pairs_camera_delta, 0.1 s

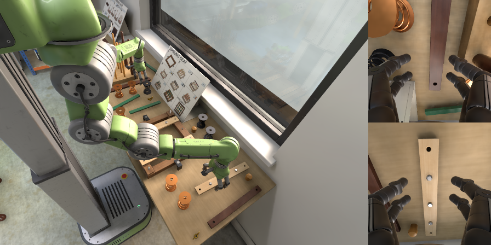R 139 262 927, -9 65 75, -49 -69 54, 75, tips 19 -45 146, 18 46 147, -18 46 146, -18 -46 146. L -306 -301 1391, -9 66 75, -55 -66 51, 66, tips 18 41 147, 18 -41 147, -18 -41 147, -18 41 147. Base. Camera 911, 9 -66 -75

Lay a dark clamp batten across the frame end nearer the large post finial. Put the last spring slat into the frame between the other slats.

R: position x=+0 y=+0 z=+0 grip=+1 thumb thumb_x=+0 thumb_y=+0 thumb_z=+0 index index_x=+0 index_y=+0 index_z=+0 middle middle_x=+0 middle_y=+0 middle_z=+0 ring ring_x=+0 ring_y=+0 ring_z=+0 | L: position x=-1 y=+4 z=+4 rotation rx=+0.1 ry=+0.1 rz=+0.0 grip=+1 thumb thumb_x=+0 thumb_y=+0 thumb_z=+0 index index_x=+0 index_y=+0 index_z=+0 middle middle_x=+0 middle_y=+0 middle_z=+0 ring ring_x=+0 ring_y=+0 ring_z=+0 | base forward=+0 left=+0 turn_left=+0.0
